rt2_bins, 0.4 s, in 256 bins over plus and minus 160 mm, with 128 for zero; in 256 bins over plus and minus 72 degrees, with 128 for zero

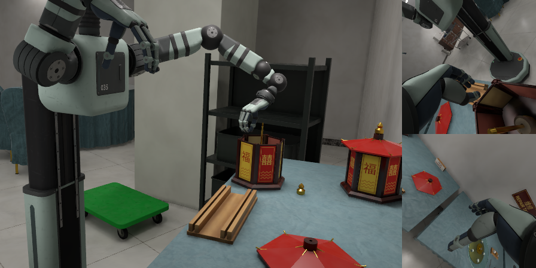R 428 -365 460, 0 0 -100, 100 0 0, 81, tips 13 -10 103, 18 89 104, 3 90 105, -11 90 102. L 478 338 221, -6 -6 -100, 59 80 -9, 19, tips 13 -23 104, 18 -55 105, 3 -55 105, -10 -56 102. Base. Camera 783 -920 487, -35 91 -22, 93 37 4

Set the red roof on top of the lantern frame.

0 126 129 129 128 128 128 0 128 128 128 128 128 128 128 128 128 128 128 128 126 129 128 128 128 128 194 128 128 128 128 128 128 128 128 128 128 128 128 153 120 128
